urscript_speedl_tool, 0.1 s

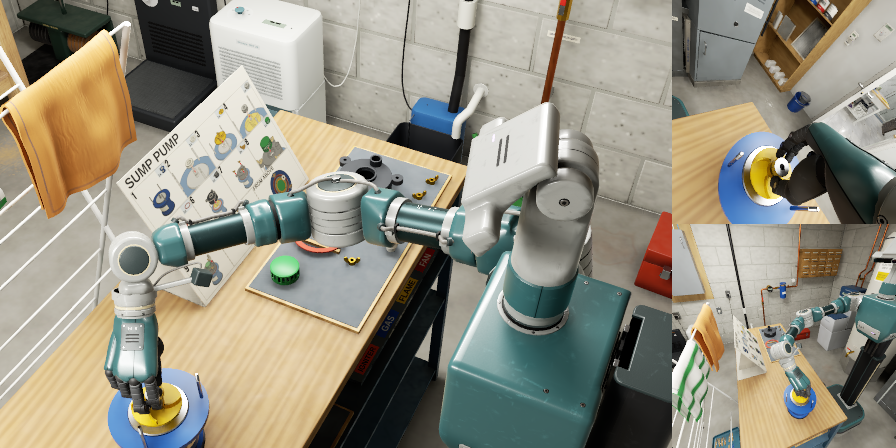R -295 1046 705, 0 100 0, 0 0 -100, 26, tips 15 27 124, 23 67 125, 6 68 125, -10 40 66, -22 39 60. Base. Camera 1194, -1 70 72, 100 1 0

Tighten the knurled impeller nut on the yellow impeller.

speedl(in_tool([-0.007, 0.004, -0.002, -0.04, -0.01, -0.54]), a=5)
rq_move(201)
set_thumb([0.001, 0.027, 0.000])
set_index([0.000, 0.000, 0.000])
set_middle([0.000, 0.035, 0.001])
set_ring([0.000, 0.000, 0.000])
set_little([0.000, 0.000, 0.000])
set_base([0.000, 0.000, 0.00])
